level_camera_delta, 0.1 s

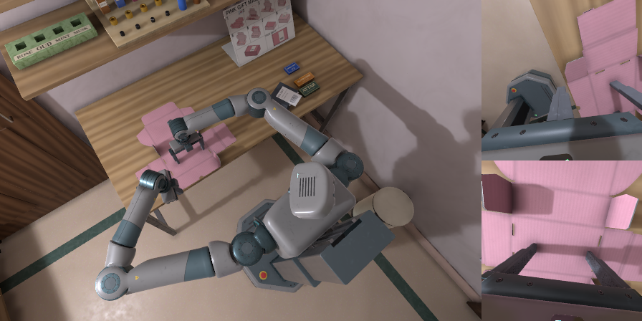R -236 1190 523, 0 100 0, 83 0 55, 128. L -262 1152 321, 17 98 12, -36 -5 93, 0. Base. Camera 1205, 1 92 38, 100 -1 0

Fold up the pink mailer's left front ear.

R500513500500500500501 L492500497499512502500
